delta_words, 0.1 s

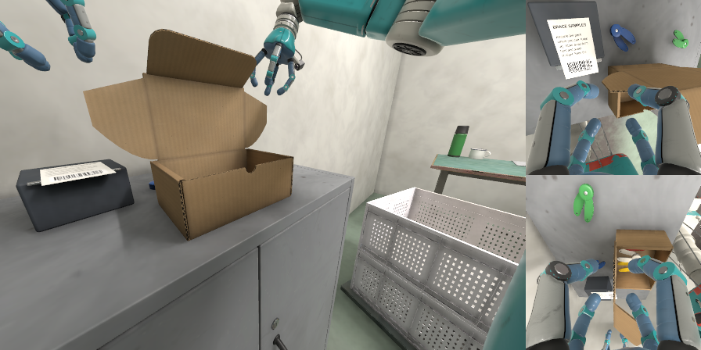R 13 -84 492, -31 93 -21, 0 -22 -97, 50, tips 0 -32 123, 32 0 123, 0 32 123, -32 0 123. L -245 -78 246, 22 93 30, -2 -31 95, 50, tips 0 32 123, 31 0 123, 0 -31 123, -31 0 123. Base. Head -40 17. Camera 1055, 0 30 95, 100 0 0

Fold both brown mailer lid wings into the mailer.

R left 3 down 10 near 2 tipaway 0 open 1t500500499i500500500m500500500r500500500 L right 1t500500500i501500500m500500500r500500500 B500500500
